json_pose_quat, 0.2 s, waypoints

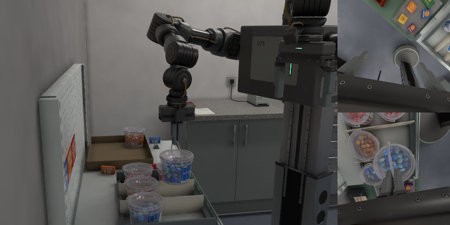R 526 -61 254, 0 -1 -100, -95 33 0, 4. L 505 382 471, 0 0 -100, 0 -100 0, 110. Base. Camera 1192 850 610, -56 -80 -22, -82 57 1
{"right": {"position": [0.526, -0.061, 0.254], "rotation": [0.003, 0.580, -0.814, 0.001], "gripper": 0.004}, "left": {"position": [0.505, 0.382, 0.471], "rotation": [0.000, -1.000, 0.000, 0.000], "gripper": 0.110}, "base": [0.000, 0.000, 0.000]}

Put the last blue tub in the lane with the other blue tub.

{"right": {"position": [0.547, 0.018, 0.217], "rotation": [0.001, 0.558, -0.830, 0.001], "gripper": 0.000}, "base": [0.000, 0.000, 0.001]}
